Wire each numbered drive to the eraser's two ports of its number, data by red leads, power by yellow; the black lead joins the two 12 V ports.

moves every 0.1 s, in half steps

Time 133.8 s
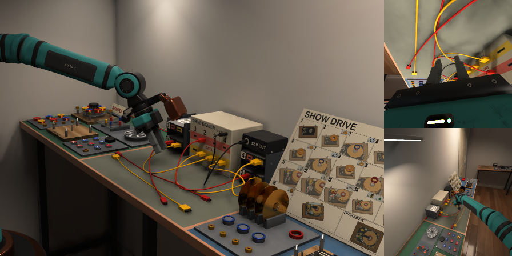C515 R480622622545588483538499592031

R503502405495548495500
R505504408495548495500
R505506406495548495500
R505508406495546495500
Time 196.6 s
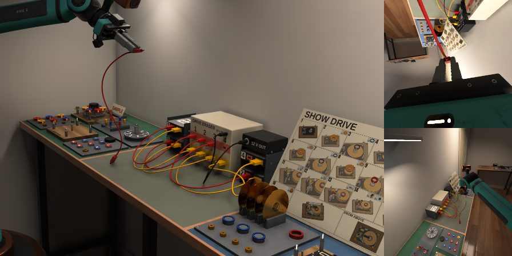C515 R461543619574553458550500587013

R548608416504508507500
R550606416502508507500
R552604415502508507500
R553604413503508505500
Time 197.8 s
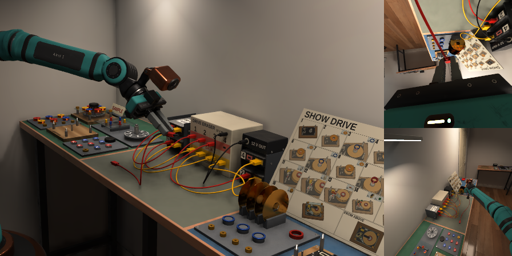C515 R489595575564562455558500581013

R560594411501504502500
R558594410503504503500
R560596411503502503500
R562596411501500502500
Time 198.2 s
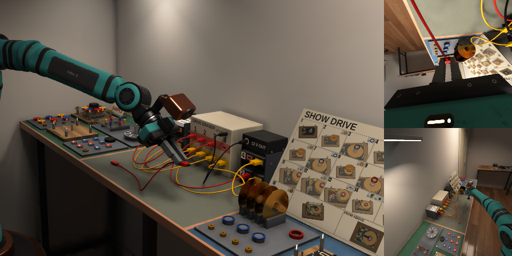C515 R499611560562564454560499580013

R565582431501490504500
R563560459501474504500
R556526493499462502500
R544500520501454498500
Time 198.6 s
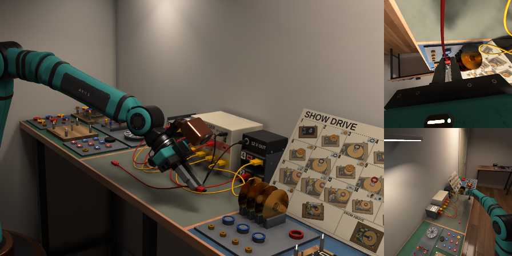C515 R510623551564566462551501586013

R537484537501450498500
R531476546501450498500
R532476548501448498500
R532474550501448498500
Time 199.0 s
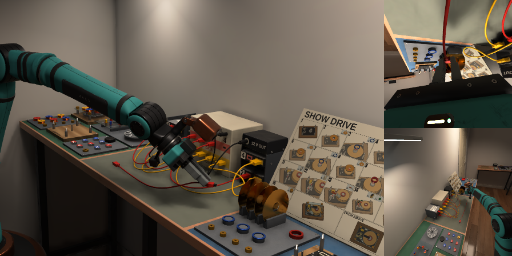C515 R516621558573566481526500597013

R532476550501448498500
R532474550500450500500
R531474552500450500500
R531474552500450500500
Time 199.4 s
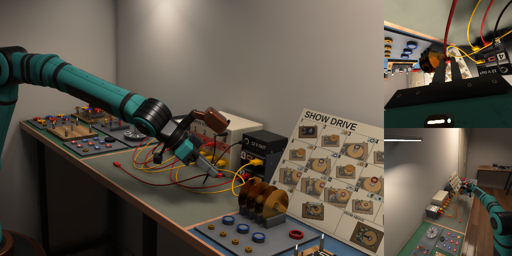C515 R522617566575566502497501600013

R533476555502448501500
R533476555502448501500
R533474555502448501500
R533476555502450499500
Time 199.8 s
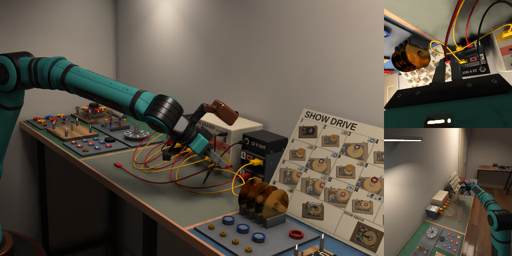C515 R528614575572566523469500595013

R535478560502450499500
R541486569500450500500
R544504581500460500500
R544526589500474500500
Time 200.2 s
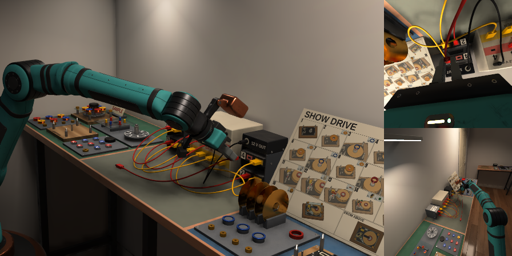C515 R535612585562566542444501583013

R538534581
R532528565
R522514539
R514504518
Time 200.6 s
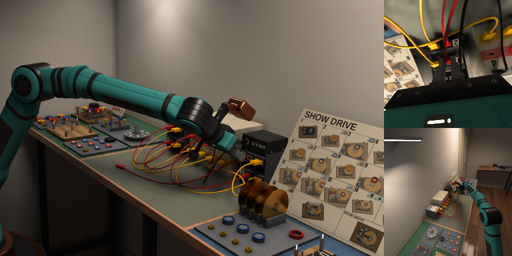C515 R541617597560566545440500580013

hold
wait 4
R498496501
R498494501
hold
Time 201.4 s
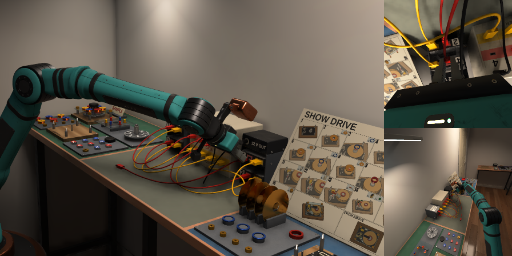C515 R542617598560566545440500580013

hold
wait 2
R499496502
R503496505
R508496508
